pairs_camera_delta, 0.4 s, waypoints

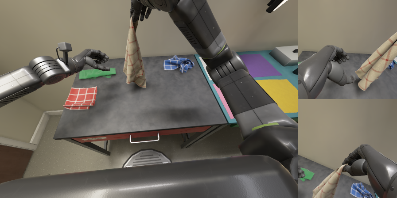R -51 -292 396, -34 15 93, -8 -99 13, 0, tips 15 41 125, 22 52 126, 4 47 126, -12 47 122, -28 49 109. L -202 -170 530, 72 11 69, 26 88 -40, 52, tips 15 -13 125, 21 -80 125, 4 -80 126, -13 -81 121, -28 -83 109. Base. Head -5 56. Camera 1410, 0 -55 -84

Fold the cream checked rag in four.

R: position x=+0 y=+0 z=+0 grip=+1 thumb thumb_x=+2 thumb_y=+17 thumb_z=-6 index index_x=-2 index_y=-10 index_z=-4 middle middle_x=+1 middle_y=-5 middle_z=-3 ring ring_x=+0 ring_y=+0 ring_z=+0 little little_x=+0 little_y=+0 little_z=+0 | L: position x=+2 y=-1 z=+0 grip=-1 thumb thumb_x=+0 thumb_y=+0 thumb_z=+0 index index_x=+0 index_y=+0 index_z=+1 middle middle_x=+0 middle_y=+0 middle_z=+0 ring ring_x=+0 ring_y=+0 ring_z=+0 little little_x=+0 little_y=+0 little_z=+0 | base forward=+0 left=+0 turn_left=+0.0 | head pan=+0.2 tilt=+0.0
